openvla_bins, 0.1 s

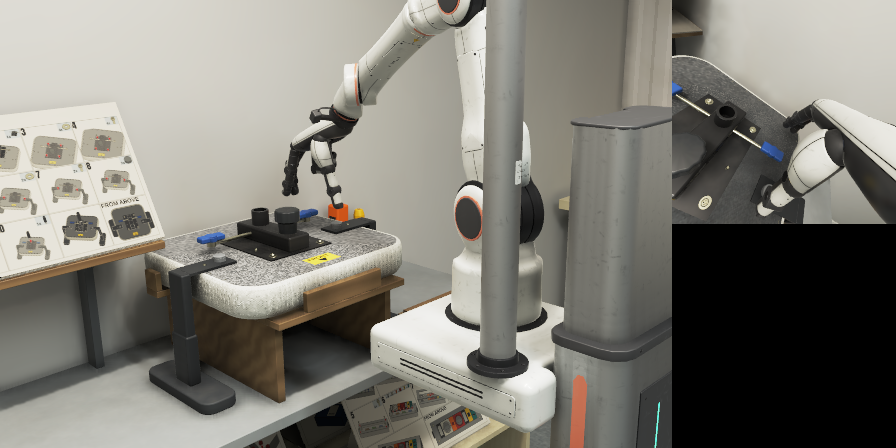R -52 -67 1783, 1 95 30, -67 -21 71, 136, tips 22 -16 175, 34 148 177, 9 148 178, -14 57 94, -30 56 84. Base. Camera 748, -3 -96 -27

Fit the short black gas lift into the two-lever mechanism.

128 128 128 128 128 128 255 128 131 129 128 125 129 128 124 128 128 128 128 128 128 128 128 128 128
